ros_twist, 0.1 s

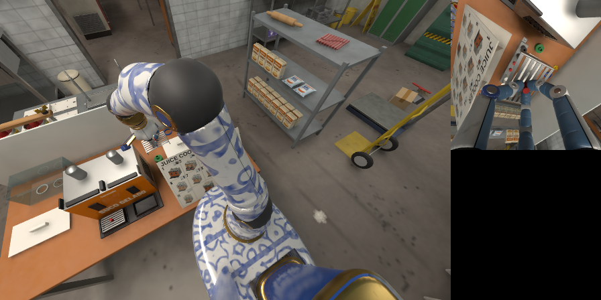R 504 182 336, 25 -4 -97, 97 4 25, 8, tips 0 -12 146, 10 5 146, -11 6 146. Base. Camera 1 117 878, 47 -27 -84, -49 -87 0

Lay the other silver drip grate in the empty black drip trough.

twist: {linear: {x: -0.211, y: 0.128, z: 0.015}, angular: {x: -0.02, y: -0.01, z: -0.04}}
gripper: {position: 0.000}
thumb: {thumb_x: 0.000, thumb_y: 0.000, thumb_z: 0.000}
index: {index_x: 0.000, index_y: 0.000, index_z: 0.000}
middle: {middle_x: 0.000, middle_y: 0.000, middle_z: 0.000}
cmd_vel: {linear: {x: 0.000, y: 0.000}, angular: {z: 0.00}}
